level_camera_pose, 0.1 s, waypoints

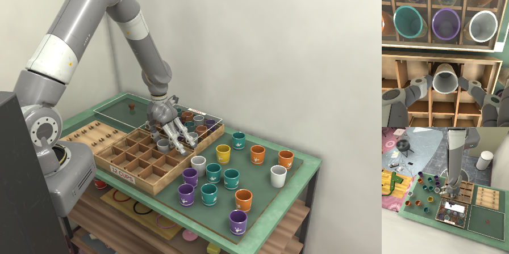R -138 748 1125, 0 100 0, 79 0 -61, 48, tips 0 -37 176, 30 122 160, 0 34 178, -30 124 158. Base. Camera 835, -2 52 85, 100 5 0
R465687531500600500579500439048t500500500i500500500m500500500r500500500 B500500500

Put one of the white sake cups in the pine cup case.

R465687531501600499579499439050t500498500i500501500m500502500r500501499
